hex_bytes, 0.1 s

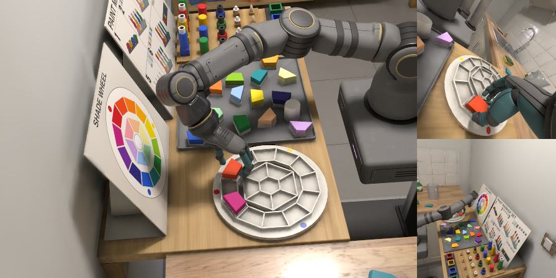R -15 818 664, 0 100 0, 87 0 -49, 37, tips 13 14 104, 18 64 105, 3 64 105. Base. Camera 865, -6 74 67, 100 8 0

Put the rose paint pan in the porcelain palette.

8437A07B38007FF884894800800800800800800800800800800800800
